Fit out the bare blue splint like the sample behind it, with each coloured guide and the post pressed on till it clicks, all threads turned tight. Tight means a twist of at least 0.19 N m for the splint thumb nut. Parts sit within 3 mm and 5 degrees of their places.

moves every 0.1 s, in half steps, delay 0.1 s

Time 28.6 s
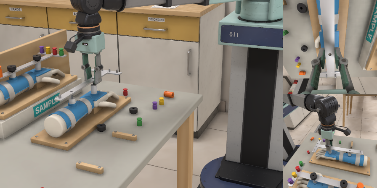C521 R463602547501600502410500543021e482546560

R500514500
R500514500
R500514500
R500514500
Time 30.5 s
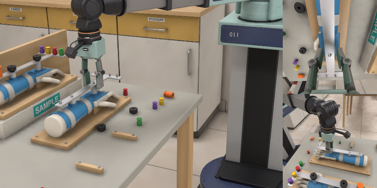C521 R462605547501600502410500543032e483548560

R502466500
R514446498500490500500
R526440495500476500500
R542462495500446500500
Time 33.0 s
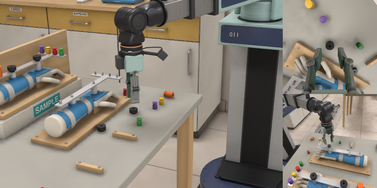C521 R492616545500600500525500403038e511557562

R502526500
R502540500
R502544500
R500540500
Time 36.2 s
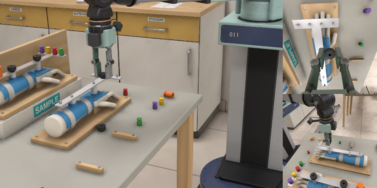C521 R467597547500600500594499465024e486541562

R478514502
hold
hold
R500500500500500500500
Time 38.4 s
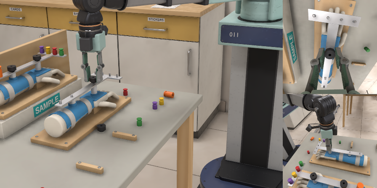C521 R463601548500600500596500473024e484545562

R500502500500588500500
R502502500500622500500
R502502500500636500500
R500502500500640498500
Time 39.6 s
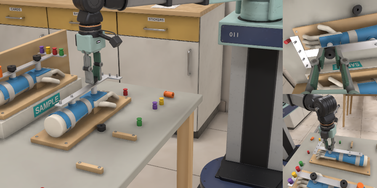C521 R463601547500600500430500429024e484545561

R500502500500642500500
R500502500500642500500
R500502500500644500500
R500502500500644500500
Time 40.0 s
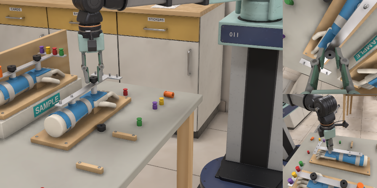C521 R463601547500600500400500501024e483545561

R500502500500636500500
R500502500500598500500
hold
R500502500500522500500
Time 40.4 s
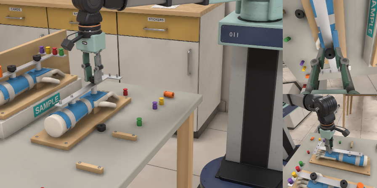C521 R463601547500600500423500564024e483545561

hold
hold
hold
hold
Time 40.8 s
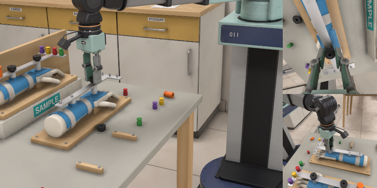C521 R463601547500600500427500568024e483545561

R502502500500498500510
hold
hold
hold
hold
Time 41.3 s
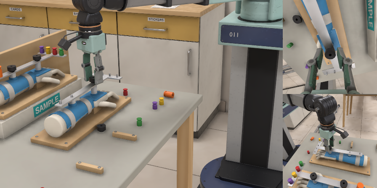C521 R463601547500600500427500568034e483545561

hold
R498500500500476500500
R500500500500432500500
R500500500500390500500
R500500500500366500500
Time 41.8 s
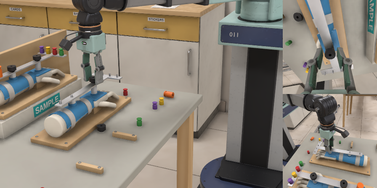C521 R463601547500600500414500552034e483545561

R500500500500358500500
R500500502500356500500
R500500502500354500500
R500500500500354500500
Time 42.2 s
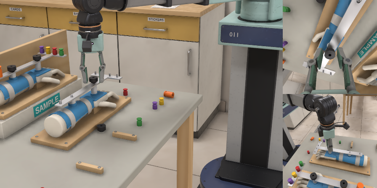C521 R463601547500600500403500476034e484545562

R500500500500354500500
R500500500500354500500
R500500500500354500500
R500500500500354500500
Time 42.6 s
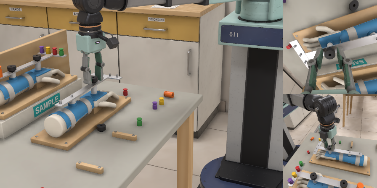C521 R463601547500600500452500412034e484545562

R500500500500354500500
R500500500500354500500
R500500500500354500500
R500500500500354500500
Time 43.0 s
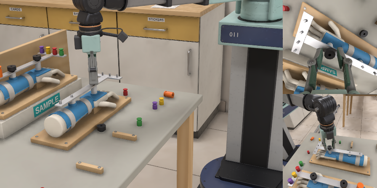C521 R463601547500600500532500405034e484545562

R500500500500354500500
R500500500500354500500
R500500500500354500500
R500500502500354500500
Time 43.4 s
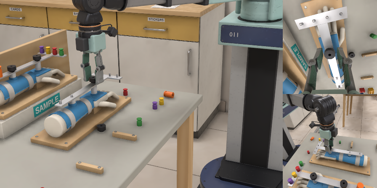C521 R463601547500600500591500459034e483545562

R500500502500354502500
R500500500500354502500
R500500500500354502500
R500500500500354500500
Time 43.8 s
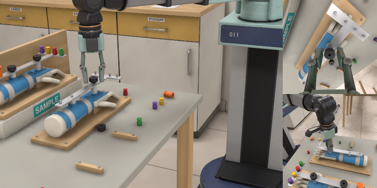C521 R463601548500600500592500539034e484545562

R500500500500354500500
R500500500500354500500
R500500500500354500500
R500500500500354500500
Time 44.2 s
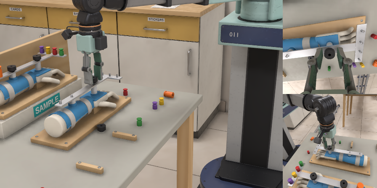C521 R463601548500600500534500594034e483545562

R500500500500378500500
R500500500500422500500
hold
hold
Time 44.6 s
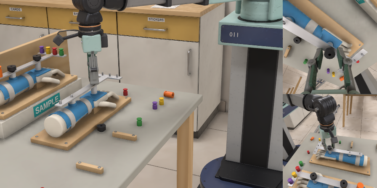C521 R463601548500600500473500596034e483545562

R500500500500498500465
hold
hold
hold
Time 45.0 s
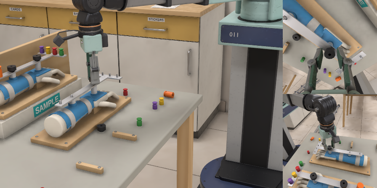C521 R463601548500600500471500596028e483545562

hold
hold
R500500502500524500500
R500500502500568500500
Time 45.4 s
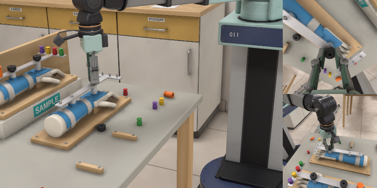C521 R463601548500600500471500596023e483545562

R500500502500608500500
R500502502500634500500
R500502502500642500500
R500502502500646500500
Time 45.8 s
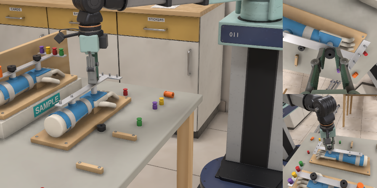C521 R463601547500600500528500596023e484545562

R500502502500646500500
R500502502500648500500
R500502502500648498500
R500502502500648498500
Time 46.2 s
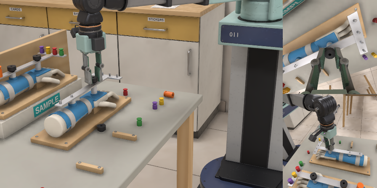C521 R463601547500600500589500545023e484545562

R500502502500646500500
R500502502500646500500
R500502502500646500500
R500502502500648498500
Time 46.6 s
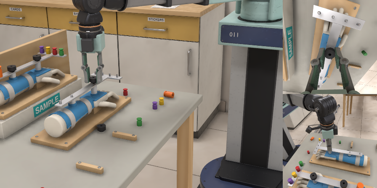C521 R463601547500600500594500465023e483545562

R502502502500648500500
R502502502500648500500
R502502502500646500500
R502502502500646500500
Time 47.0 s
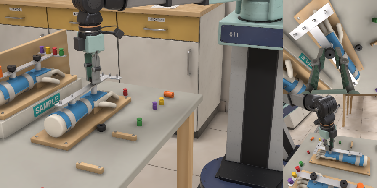C521 R463601547500600500538500408023e483545562

R502502502500646500500
R502502502500648500500
R502502502500648500500
R502502502500648500500
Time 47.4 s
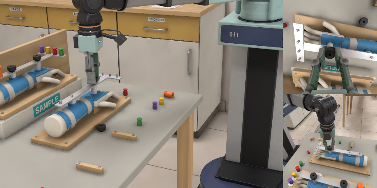C521 R463601548500600500458500409023e483545562

R502502502500646500500
R502502502500646500500
R502502500500646500500
R502502500500648500500
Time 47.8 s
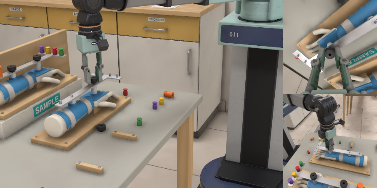C521 R463601548500600500405500468023e483545562

R502502500500648500500
R502502500500646500500
R500502500500622500500
R500502500500578500500
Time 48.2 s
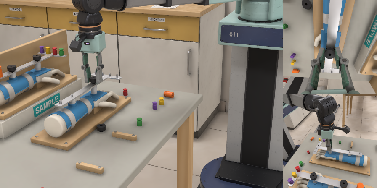C521 R463601548500600500412500548023e483545562

hold
hold
hold
hold
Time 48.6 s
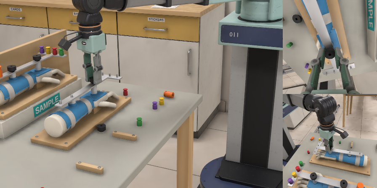C521 R463601548500600500427500568023e483545562

R500502500500500500511
hold
hold
hold
hold
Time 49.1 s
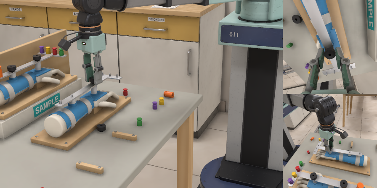C521 R463602548500600500427500568034e483545562

hold
R500500500500492500500
R500500500500454500500
R500500500500410500500
R500500500500376500500
